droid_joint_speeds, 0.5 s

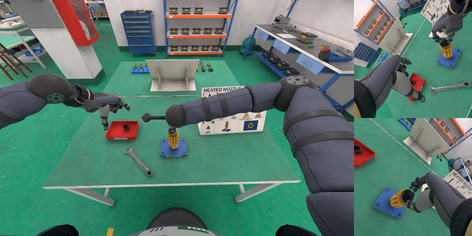R joints 93 16 -106 110 49 -79 102, 498 20 201, 0 1 -100, 100 2 0, 34, tips 15 23 124, 24 71 126, 6 71 125, -10 40 66, -21 39 60. L joints 87 74 -80 127 78 -63 26, 466 239 309, 0 0 -100, -87 49 0, 72, tips 15 12 123, 15 -106 124, 7 -44 75, -10 -41 67, -21 -39 60. Torso joints 770. Base. Head 0 48. Camera 129 0 680, 67 0 -74, 0 -100 0

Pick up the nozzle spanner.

[0.13, 0.05, 0.09, 0.09, 0.14, 0.05, -0.23, 0.59, 0.001, -0.006, 0.000, 0.000, 0.008, 0.000, 0.000, 0.007, 0.000, 0.000, 0.000, 0.000, 0.000, 0.000, 0.000, -0.32, 0.07, -0.19, -0.05, -0.37, 0.40, 0.02, 0.52, 0.000, -0.034, -0.002, -0.002, 0.036, -0.005, 0.000, 0.000, 0.000, 0.000, 0.000, 0.000, 0.000, 0.000, 0.000, 0.009, 0.000, 0.000, 0.000, 0.00, 0.00]
